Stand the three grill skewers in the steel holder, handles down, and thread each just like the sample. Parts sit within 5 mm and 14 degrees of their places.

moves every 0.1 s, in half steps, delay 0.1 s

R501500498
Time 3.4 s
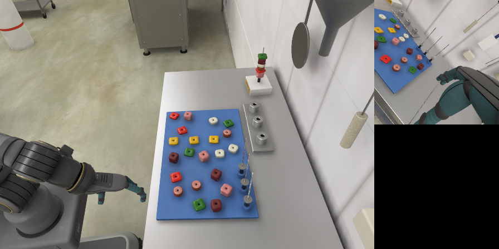C545 R449637329500600500599500512081t513490603i518589604m503590605e349588350

R501494498
R501482498e500482500
R503462500e500464500
R503446500e500450500
R503440500e500448500
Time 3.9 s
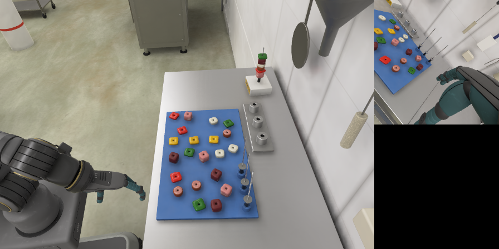C545 R448633329500600500599500512081t513490603i518589604m503590605e349585350

R500444500e500448500
R501444498e500448500
R501450498e500448500
R503462500e500450500
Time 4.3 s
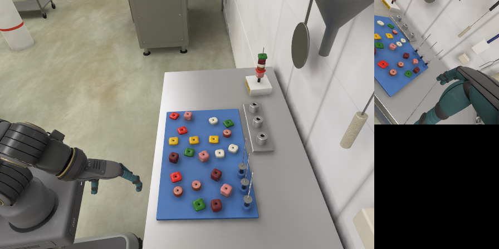C545 R448623329500600500599500512081t513490603i518589604m503590605e349576350

hold
hold
hold
hold
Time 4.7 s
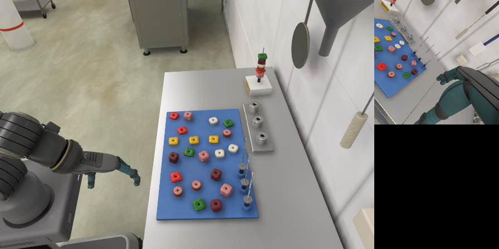C545 R449619329500600500599500512081t513490603i518589604m503590605e349570350

hold
hold
B501503499
B504510498
B508519497
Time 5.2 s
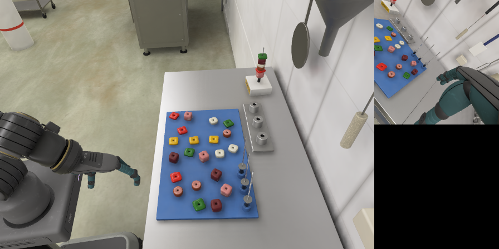C545 R449619329500600500599500512081t513490603i518589604m503590605e349570350

B512528495
B516536493
B519544491
B522551490
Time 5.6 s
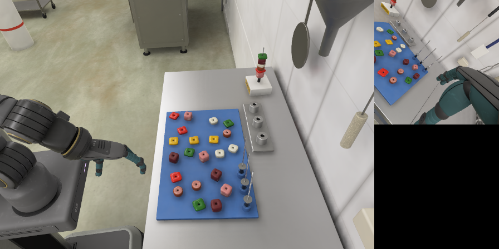C545 R452619339500600500599500510081t513490603i518589604m503590605e353570361

B524556489
B526560489
B527564488
B528566487
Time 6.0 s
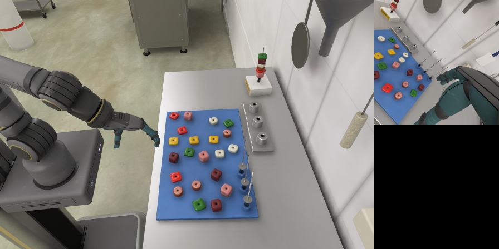C545 R459619360500600500600500507081t513490603i518589604m503590605e360570385

B528566487
B528565488
B527563488
B525559489
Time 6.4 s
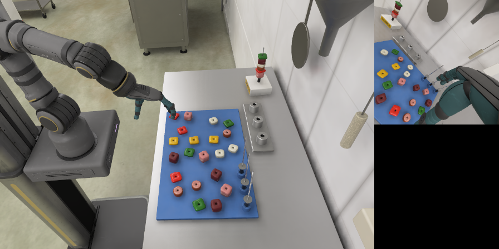C545 R468619385500600500600500504081t513490603i518589604m503590605e371570413

B523554489
B521548491
B518542492
B514534493
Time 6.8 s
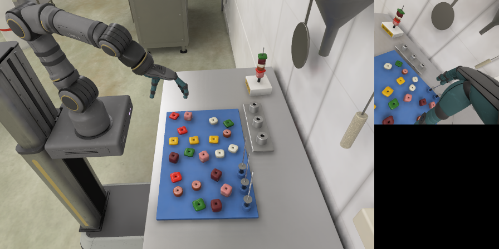C545 R476619405500600500600500501081t513490603i518589604m503590605e380570437

B511526495
B507516497
B503507499
hold
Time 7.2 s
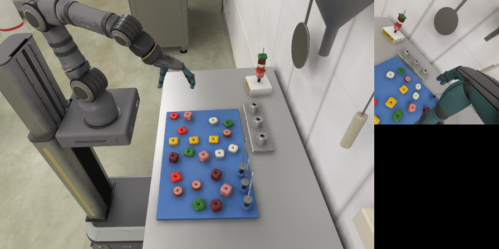C545 R481619415500600500600500499081t513490603i518589604m503590605e385570448

hold
hold
hold
hold
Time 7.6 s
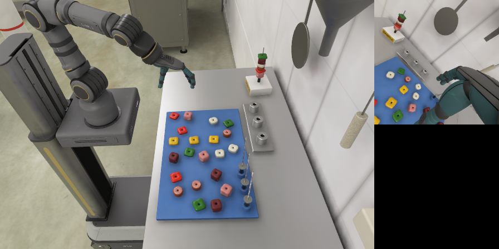C545 R481619415500600500600500499081t513490603i518589604m503590605e385570448

Ri498500500m500490501
Ri497500500m500463490
Ri496500500m501450470
Rm502461461
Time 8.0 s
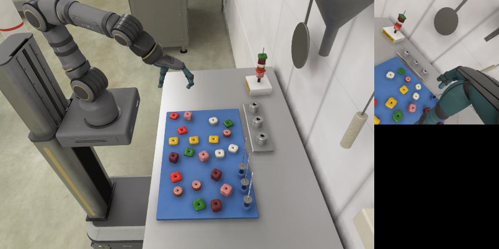C545 R481619415500600500600500499076t513490603i516589604m503567602e385570448

Ri498500500m502481469
Rm501495485
Rm500498494
Rm500499496
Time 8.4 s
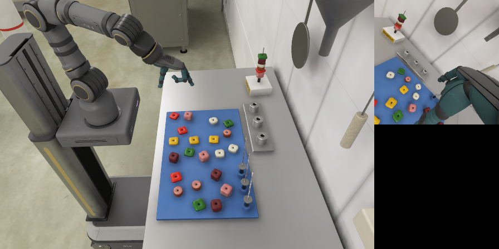C545 R481619415500600500600500499061t513490603i513589604m505537566e385570448

R504506495501504498500t500505501i499496501m500500497
R510516488505514494500t500510501i499490501
R521530478508526491500t500512501i500489501
R527542471512534486500t500513500i500488500
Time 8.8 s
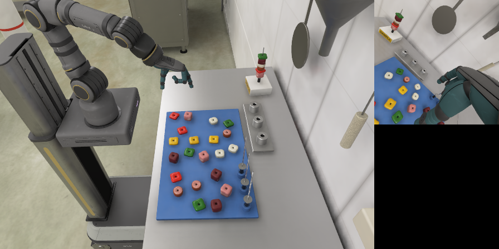C545 R481620414502600502600498494051t513496604i512582605m505537563e385570448

R531548466513540485500t500512500i500488500
R533552465514542483500t500512500i500487500
R533552465514544483500t500514500i500487500
R533552467515544482500t500505500i500497500m500500499
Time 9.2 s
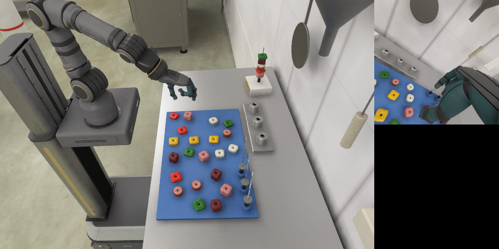C545 R487628409512599508595491471029t513510605i513567605m505537563e388569448

R531552466515544482500t501514498i502488498m500500498
R533552467514542483500t500499500i500497500m500499500
R534552466514542483500t500502500i500497500m500500501
R533552467513542482500t500508498i500492498m500500499
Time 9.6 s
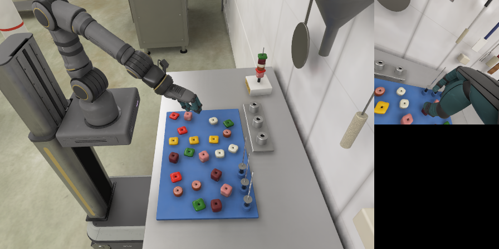C545 R493638403525596512583485446016t513519604i514559605m505536562e394569445

R531554466513544482500t499500500i500501500m500501500
R531554466514544483500t500506499i500494499m500500499
R533552467514544483500t499496501i499505501m500500501
R533552467514544483500t500497501
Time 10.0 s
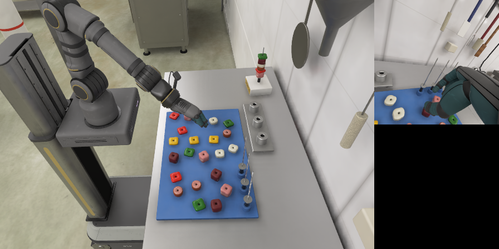C545 R499647398538592512564483425011t513522604i513556604m505537562e402568442

R531552469513544482500
R531554469514542483500
R533554467514542483500
R533552467514542483500
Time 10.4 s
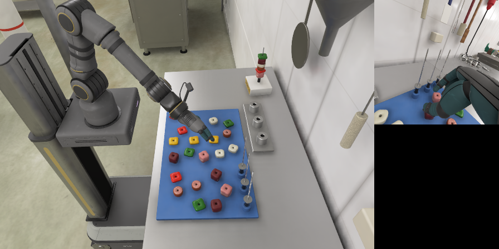C545 R505656392550586508540485410017t513519605i513560605m505537562e413570437

R533552467514544483500
R533552470514544483500
R533554470514544483500
R533554470513544482500
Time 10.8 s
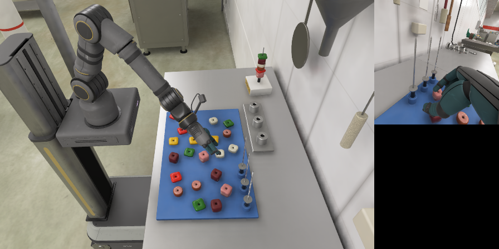C545 R511665386560580501514491401017t513519605i513560605m505537562e426575433

R532550472513540482500
R528542476512534486500
R520530483509524489500
R511516491504514495500
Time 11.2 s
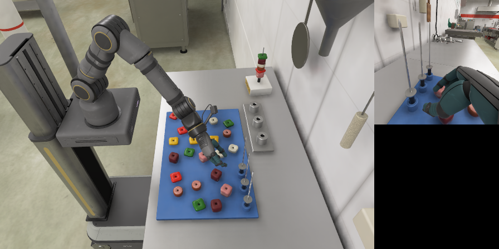C545 R517673381567574492490499401017t513519605i513560605m505537562e437582430

hold
hold
R498500499500500500500
hold
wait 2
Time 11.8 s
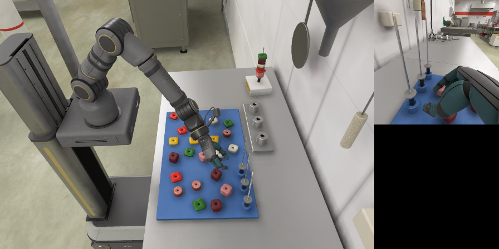C545 R518675380568573490486500401017t513519605i513560605m505537562e439584430

R517514499
R534526494
R549536492
R555534491
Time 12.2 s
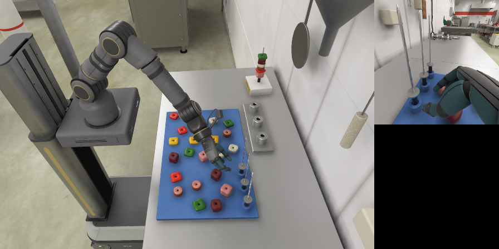C545 R521678380567573490486500401017t513519605i513560605m505537562e441586429

R550524493
R544514495
R527506496501500498500
R513502498
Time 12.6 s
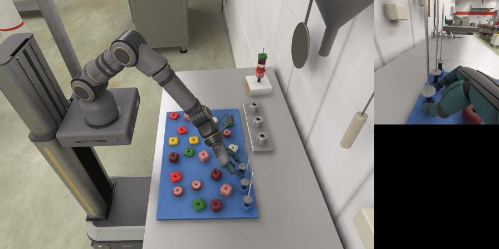C545 R529682379567573490486500401017t513519605i513560605m505537562e448593428

hold
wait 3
Rt500506500i500497501
hold
Rt500506500i500496500
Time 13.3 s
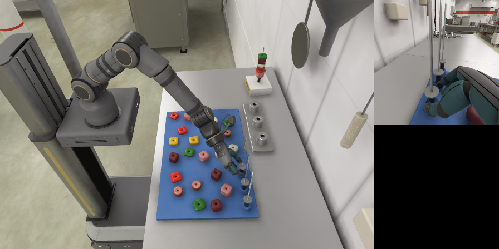C545 R530682378568573491486501401016t513520605i513559605m505537562e448594428

Rt500505500i500493500
Rt500505500i500493500
hold
Rt500505500i501493500
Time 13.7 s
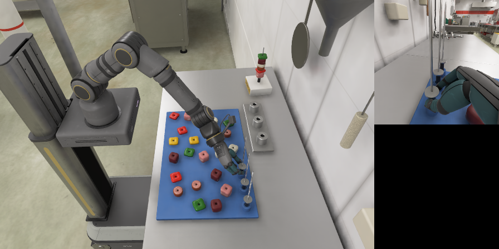C545 R530682378568573491486501401006t513527605i513553606m505537562e448594428

Rt500501499i501496499
Rt500506498i501492497m500500499
Rt501511496i502489495m500500497
Rt501515495i502487495
